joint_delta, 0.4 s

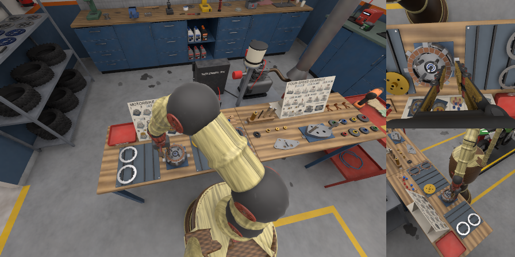R joints -34 12 38 99 0 30 34, 441 279 94, 0 0 -100, 0 100 0, 25. Torso joints 321. Base. Camera 46 181 925, 55 -11 -83, -20 -98 0

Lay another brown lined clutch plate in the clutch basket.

R499511505494500490496494 B500500500
